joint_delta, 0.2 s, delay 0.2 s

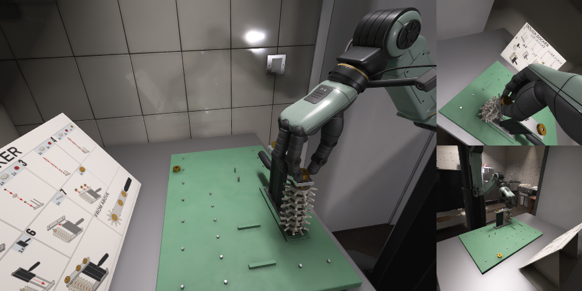R joints -19 -6 133 -3 -91 4, 470 144 189, 0 0 -100, 97 24 0, 21, tips 19 36 149, 32 76 150, 8 77 151, -13 50 69. Torso joints 816. Base. Camera 631 481 422, 2 -89 -46, -100 0 -4

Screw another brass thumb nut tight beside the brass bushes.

R578517482663482284507t501496500i499504500m500503500r500498509 B500500500
